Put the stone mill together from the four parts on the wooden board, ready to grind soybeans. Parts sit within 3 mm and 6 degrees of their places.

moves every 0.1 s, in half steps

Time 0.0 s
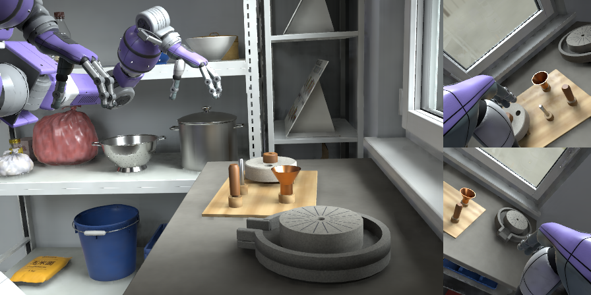C512 R434520477500600500597500477096t515488623i521606624m504606625r487607622e408475407 L481526561500600500403500523096t515512623i521394624m504394625r488393622e418523612

hold
B504500504
B516502516
B531504531
B545505544
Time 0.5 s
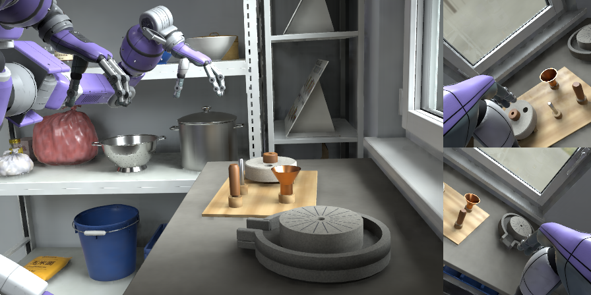C512 R443519481500600500599500483096t515488623i521606624m504606625r487607622e419475409 L486526569501600500401501517096t515512623i521394624m504394625r488393622e419523614

B554507553
B559508558
B556508556
B550506550
B538505538
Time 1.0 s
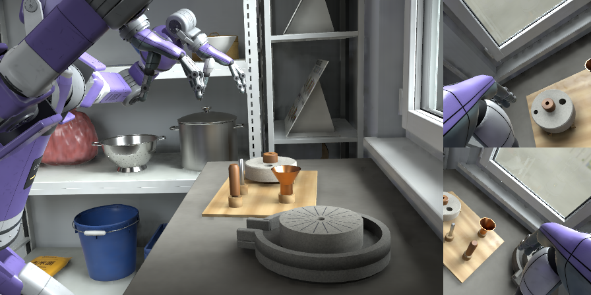C512 R476520499500600500600500503096t515488623i521606624m504606625r487607622e465475424 L500527593500600500400500497096t515512623i521394624m504394625r488393622e425523625

B524503525
B510501511
hold
hold
hold
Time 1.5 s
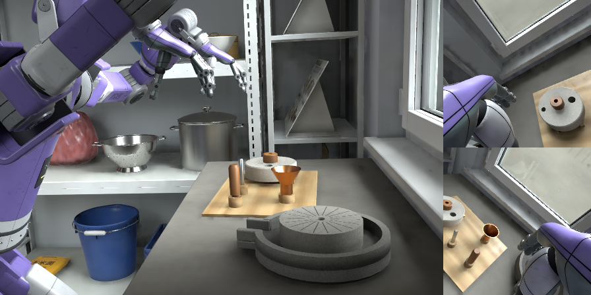C512 R479520502500600500600500506096t515488623i521606624m504606625r487607622e475475428 L500526597500600500400500494096t515512623i521394624m504394625r488393622e426523627

hold
hold
hold
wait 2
Ri501500500r500489501
Ri502500500m501500500r500458494
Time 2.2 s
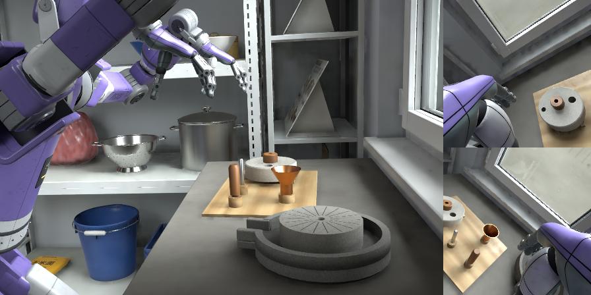C512 R479520502500600500600500506096t515488623i522605624m504606625r487599622e475475428 L501526597500600500400500494096t515512623i521394624m504394625r488393622e426523627

Ri502500500m502500500r502437467
Rm502500500r503450448
hold
Rr501496479
Rr500499493
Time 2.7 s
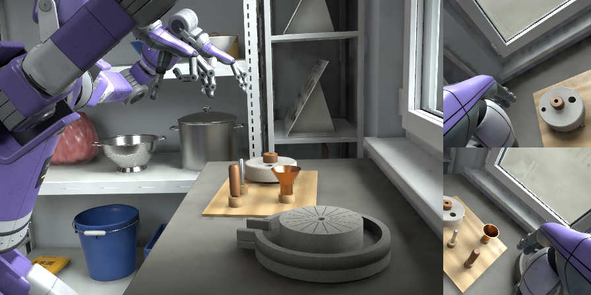C512 R479520502500600500600500506096t515488623i523606624m506606625r490540570e475475428 L501526597500600500400500494096t515512623i521394624m504394625r488393622e426523627

Ri501498501r500500495
R502500502t500506501i500491501m500494500 L502502504
R504500506500498500500t500511501i500486501m500488500r500501498 L503506512
R513502521500494500500t500511501i500488500m500488500 L508518525
R526506538500490500500t500512500i500490500m500488500 L514532537
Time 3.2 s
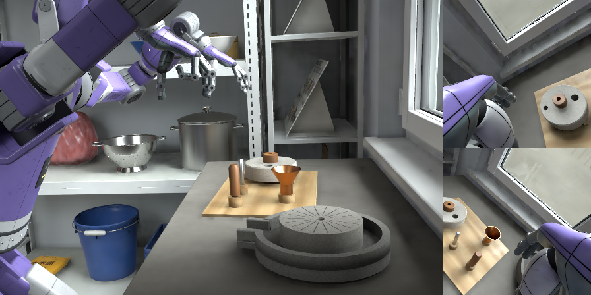C512 R481520505500600500600500509078t515499624i523591625m506594625r490540566e476475430 L502529600500600500400500494096t515512623i521394624m504394625r488393622e424523628

R539518557500484500500t500513500i500489500m500488500 L512532537
R548534571500480500500t500512500i500489500m500488500 L508522525
R551550575500478500500t500513500i500489500m500488500 L503510510
R552560573502480498500t500511500i500488500m500488500
R550564573502480498500t500510500i500495500m500489500
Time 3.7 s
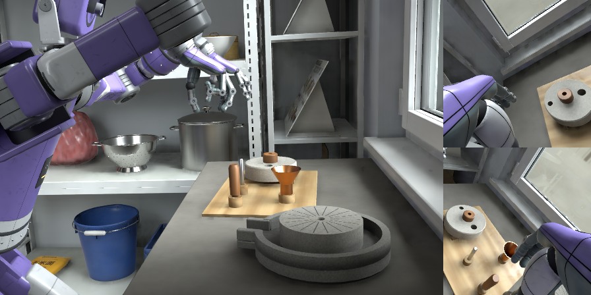C512 R494531524500600499597501526041t515518624i523573626m506575625r490540566e484483442 L504533605500600500400500494096t515512623i521394624m504394625r488393622e419522629

R548564571502480500500t500507500i500495500m500495500
R548564571502480500500t500502500m500496500e519540545
R550566571502480498500t500499500i500499500m500499500
R546568567502480498500t500506499i500496499m500495499r500500499
R540572559502482498500t500502500i500499500m500499500r500500501
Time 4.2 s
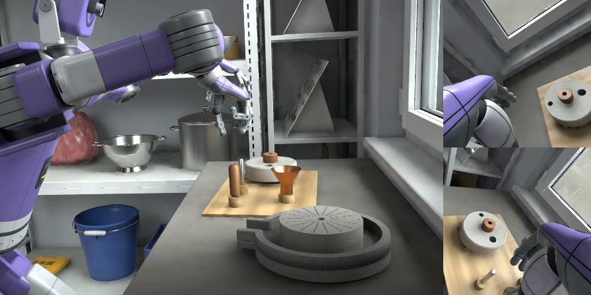C512 R506549542499600499590501543030t515524624i523569625m506568625r490540566e489495455 L504533605500600500400500494096t515512623i521394624m504394625r488393622e419522629

R531572544502488498500t500506499i500497499m500497499r500500499
R516564525502494498500t500499500i500501500m500502500r500500501
R507546512
R502528504
R500512500
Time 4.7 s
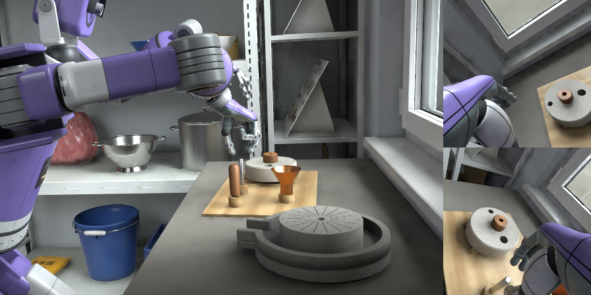C512 R510561547500600500588500547030t515524624i523569625m506570625r490540566e491504460 L504533605500600500400500494096t515512623i521394624m504394625r488393622e419522629

R500504500500498500500
hold
R500500500500500500500
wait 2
R500506500t500504500i500496500m500496500
R500518500
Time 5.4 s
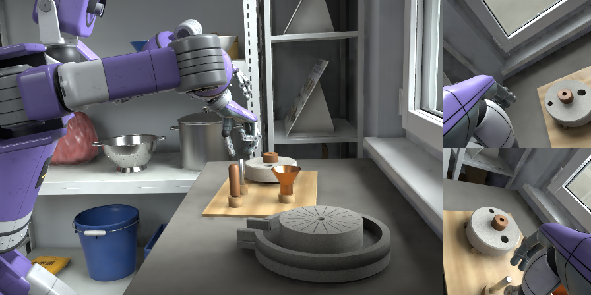C512 R510562547500600500588500548029t515525624i523569625m506569625r490540566e491504460 L504533605500600500400500494096t515512623i521394624m504394625r488393622e419522629

R498530500i500496500m500496500
R498536500t500503500i500496500m500496500
R500532500t500503500i500496500m500496500
R500524498i500496500m500496500
R500512500t500503500i500496500m500496500
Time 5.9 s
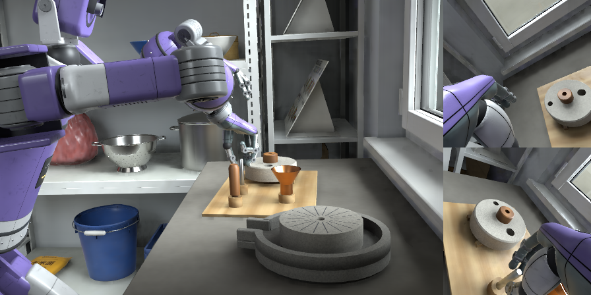C512 R510570547500600500588500548017t515530624i523562625m506562625r490540566e491509460 L504533605500600500400500494096t515512623i521394624m504394625r488393622e419522629

R500504500t500503500i500496500m500496500
Rt500503500i500495500m500496500
Rt500503500i500495500m500496500
Rt500503500i500495500m500496500
Rt500503500i500495500m500496500
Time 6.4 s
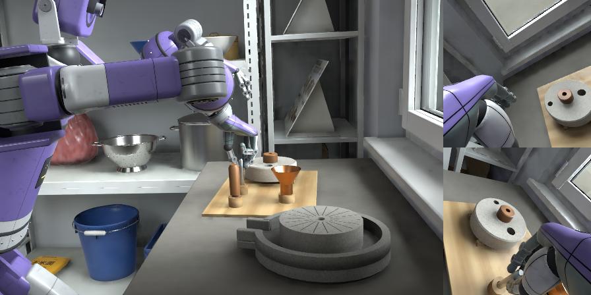C512 R510570547500600500588500548007t515534624i524556625m506557625r490540566e491509460 L504533605500600500400500494096t515512623i521394624m504394625r488393622e419522629

Rt500499500m500495500
Rt500502499i500498499m500499499r500500499
R500496500t500508498i499498498m500498498r500500498
R500492500t501513496i499497498m500498498r500500497
R500474500m500496498r500500497
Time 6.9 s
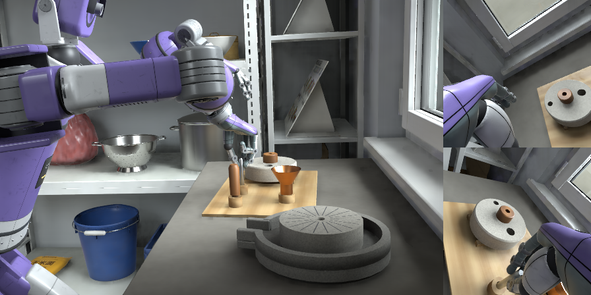C512 R510570547500600500588500548004t515535624i524553625m506555625r490540565e491509460 L504533605500600500400500494096t515512623i521394624m504394625r488393622e419522629

R500454500t501510497i499495498r500500497
R502436494500502500500m500494497r500500497
R505428484500504500500r500500497
R512434463500506500500r500500497
R520448441500510500500
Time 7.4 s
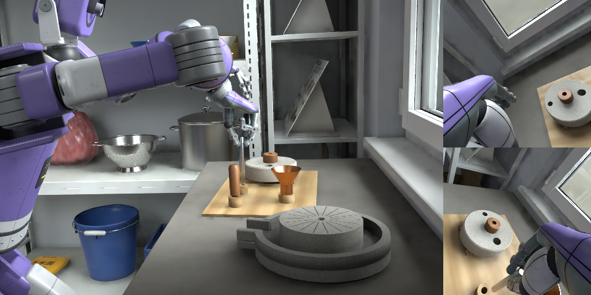C512 R511554543500600500589500545003t515536624i524553625m507555625r490540560e490500456 L504533605500600500400500494096t515512623i521394624m504394625r488393622e419522629

R527470420500514502500r500501497
R532486406500516502500
R534498400500516500500
R534500400498516500500r500501499
R532500400498516500500e477496422
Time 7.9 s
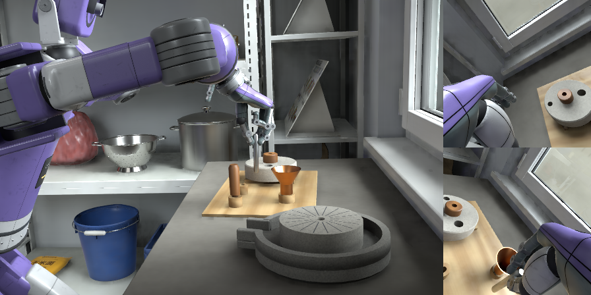C512 R519550519500600500595500532003t515536624i524553625m507555625r490542557e487499435 L504533605500600500400500494096t515512623i521394624m504394625r488393622e419522629

R534500398498516500500
R535500396500518500500
R532500400500518502500
R534500400500516500500
R534500400500516500500
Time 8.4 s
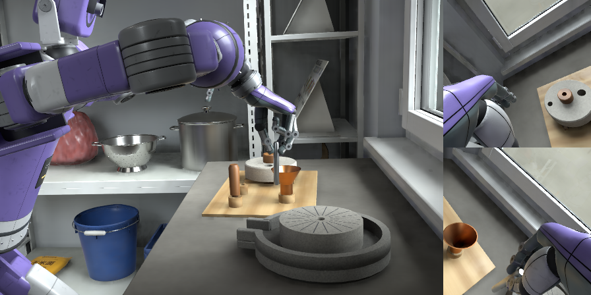C512 R527550494500600500598500518003t515536624i524553625m507555625r490542556e479501415 L504533605500600500400500494096t515512623i521394624m504394625r488393622e419522629

R534500400498518500500
R534498400498518500500e465502454
R534498400498516500500e463504454
R534498398500516500500e463504458
R530502412500516500500 L500500500
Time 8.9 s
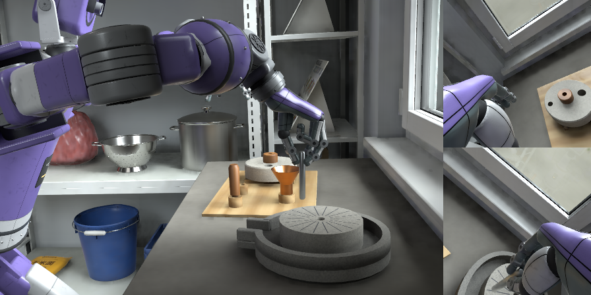C512 R537550467500600500600500503003t515536624i524553625m507555625r490542556e469502402 L504533605500600500400500494096t515512623i521394624m504394625r488393622e419521629

R525500427500514500500
R517500451500508500500
R508504474498504500500
R503508488
R502512496
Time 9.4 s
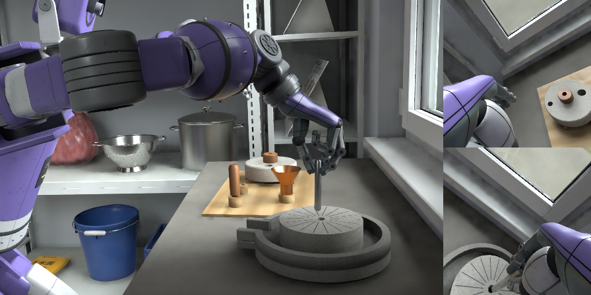C512 R541551452500600500600500495003t515536624i524553625m507555625r490542556e465504398 L504533605500600500400500494096t515512623i521394624m504394625r488393622e419521629

R500510500
hold
hold
hold
R502500502498500498500
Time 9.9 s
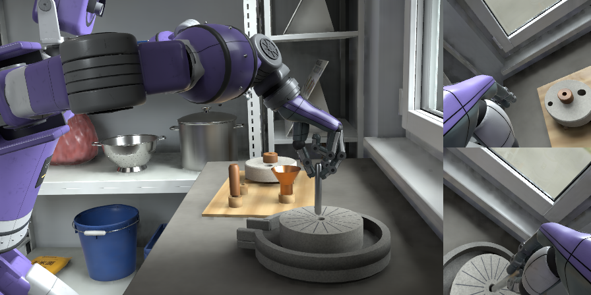C512 R541553452500600499600500494003t515536624i524553625m507555625r490542556e465504398 L504533605500600500400500494096t515512623i521394624m504394625r488393622e419521629

R504504506496500496500t502509497i499496499r500501499
R503508508494500496500
R502510504
R500512502
R500512500
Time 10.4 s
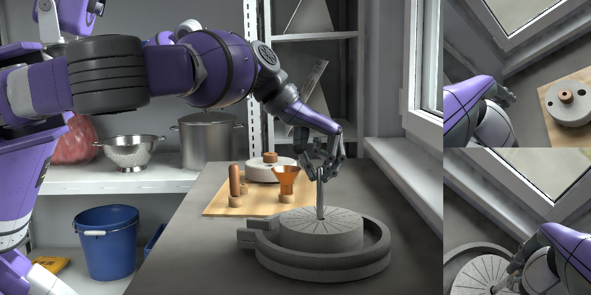C512 R542555453502600496600497494003t516536624i524554625m507555625r490543555e466505399 L504533605500600500400500494096t515512623i521394624m504394625r488393622e419521629

R500512500
R500512500
R500510500
R500510500
R500510500
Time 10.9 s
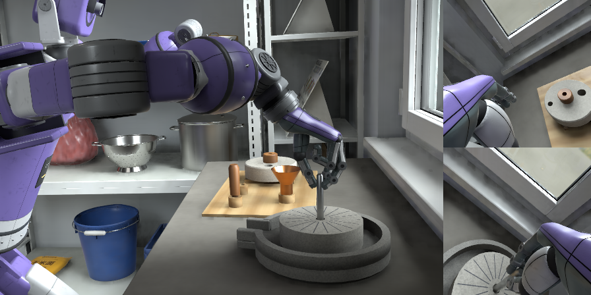C512 R542558453502600496600498495003t516536624i524554625m507555625r490543555e467506399 L504533605500600500400500494096t515512623i521394624m504394625r488393622e419521629

R500512500
R500512500
R498512500
R500508500
R500504500
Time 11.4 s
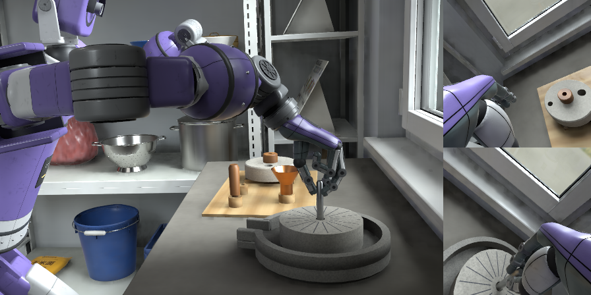C512 R542561453502600497600498494003t516536624i524554625m507555625r490543555e467508399 L504533605500600500400500494096t515512623i521394624m504394625r488393622e419521629

hold
hold
R500502500t500508498 L506506498498500500500t500499500i500501500m500501500r500501500
R500504500t500504499i499498499m500498499 L514514499496500500500t500496501i500505501m500505500r500505500
Rt500499500i500501500m500501500 L534534496490502499500t500495501i500505501
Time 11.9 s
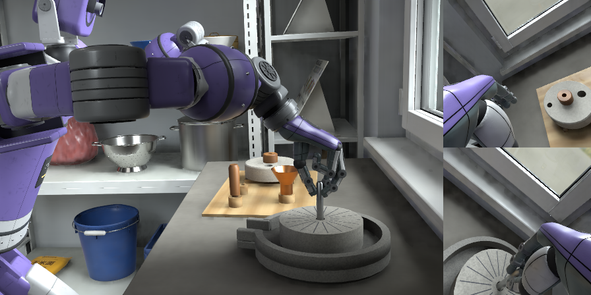C512 R542561453502600496600497494003t516536624i524554625m507555625r490543555e467508399 L506535605500600498400500494096t515510624i521398625m504397625r488397622e420522628

R500502500 L555552493486504499500t500495501m500501500r500504500
R500496500t500498500i500502500m500502500 L573566491480504501500t500498500m500502500
R500486500t500498500i500502500m500502500 L581566491478504499500
R500466502t500496500i500504500m500504500 L583572489476504499500t500501500
R500448508t500491500i500512500m500511500r500498504 L577572491480504499500
